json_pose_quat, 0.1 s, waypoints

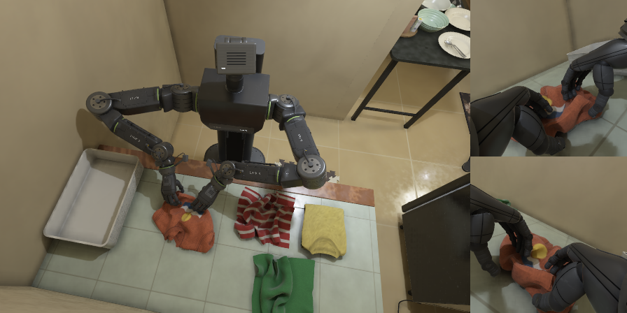R 432 -169 897, 18 36 -92, 98 1 20, 43, tips 12 12 104, 18 67 106, 3 67 105, -10 67 102, -23 69 91. L 435 -102 898, 3 -49 -87, -93 31 -20, 43, tips 13 -12 105, 18 -67 105, 3 -67 105, -11 -67 102, -23 -69 92. Base. Camera 747 70 1909, -46 -4 -89, -12 99 2
{"right": {"position": [0.432, -0.169, 0.897], "rotation": [0.059, -0.677, -0.707, -0.196], "gripper": 0.043, "thumb": [0.012, 0.012, 0.104], "index": [0.018, 0.067, 0.106], "middle": [0.003, 0.067, 0.105], "ring": [-0.010, 0.067, 0.102], "little": [-0.023, 0.069, 0.091]}, "left": {"position": [0.435, -0.102, 0.898], "rotation": [0.130, 0.546, -0.799, 0.217], "gripper": 0.043, "thumb": [0.013, -0.012, 0.105], "index": [0.018, -0.067, 0.105], "middle": [0.003, -0.067, 0.105], "ring": [-0.011, -0.067, 0.102], "little": [-0.023, -0.069, 0.092]}, "base": [0.000, 0.000, 0.000]}

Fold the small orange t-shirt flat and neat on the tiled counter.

{"right": {"position": [0.432, -0.169, 0.910], "rotation": [0.069, -0.689, -0.700, -0.175], "thumb": [0.013, 0.011, 0.105], "ring": [-0.011, 0.067, 0.102]}, "left": {"position": [0.434, -0.102, 0.912], "rotation": [0.126, 0.544, -0.799, 0.223], "thumb": [0.013, -0.011, 0.105], "middle": [0.003, -0.067, 0.106], "ring": [-0.010, -0.067, 0.102], "little": [-0.023, -0.068, 0.092]}}
